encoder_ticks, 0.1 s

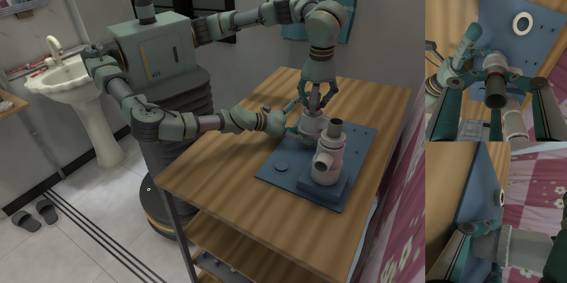R joints 78 1 -101 79 11 -19 116, 571 274 843, 42 86 -30, 60 -1 80, 111, tips 0 -3 142, 96 55 128, -66 38 148. L joints 108 32 -102 66 -114 115 60, 605 258 952, 0 1 -100, 42 91 1, 35, tips 0 25 146, 23 -13 147, -22 -13 146. Torso joints 243. Base. Camera 1053 -327 1399, -69 36 -63, 53 84 -10
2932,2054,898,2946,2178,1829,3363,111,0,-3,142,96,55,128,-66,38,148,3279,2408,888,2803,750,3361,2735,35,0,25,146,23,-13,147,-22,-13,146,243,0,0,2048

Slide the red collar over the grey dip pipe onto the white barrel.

2933,2054,898,2947,2178,1828,3363,96,0,3,139,97,56,127,-51,29,151,3278,2408,889,2804,749,3362,2747,20,0,19,144,15,-9,144,-15,-9,144,243,0,0,2048
